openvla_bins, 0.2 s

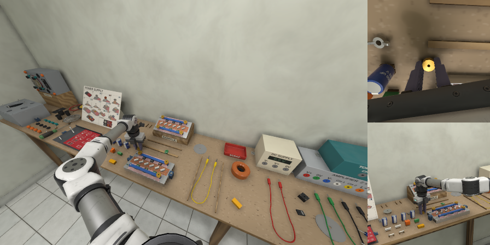R -298 168 812, 1 81 59, 99 6 -9, 22. Base. Camera 632, 0 -81 -59

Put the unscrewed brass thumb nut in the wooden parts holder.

128 128 128 128 128 128 79 128 128 128
